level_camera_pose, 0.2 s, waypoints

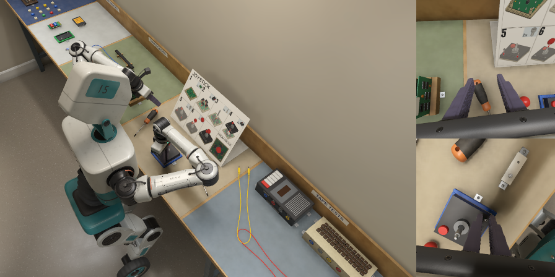R -142 1436 938, -1 100 1, -48 0 -88, 14. L -210 1351 1236, 40 88 25, 68 -10 -73, 50. Base. Camera 1483, 4 80 60, 100 -5 0
R464859484499600501452500412014 L448838559540588525568490427050 B500500500

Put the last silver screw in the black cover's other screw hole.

R465858484499600501454500411022
